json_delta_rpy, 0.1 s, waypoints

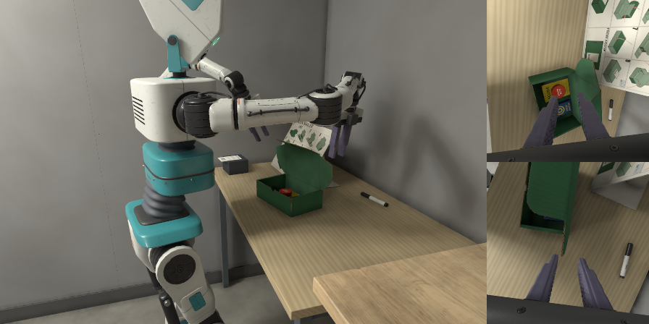R 581 -169 1022, -1 17 -98, 100 4 0, 35. L 450 140 1045, 41 -15 -90, 91 5 41, 35. Base. Camera -234 -1009 1342, 44 85 -29, 89 -46 -2

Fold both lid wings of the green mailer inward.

{"right": {"position": {"x": 0.2, "y": -0.2, "z": -0.9}, "rotation": {"roll": 0.1, "pitch": 0.1, "yaw": -0.2}}, "left": {"position": {"x": 74.7, "y": 45.5, "z": -10.0}, "rotation": {"roll": -1.1, "pitch": 12.9, "yaw": -0.5}}, "base": {"forward": 0.0, "left": 0.0, "turn_left": 0.1}}
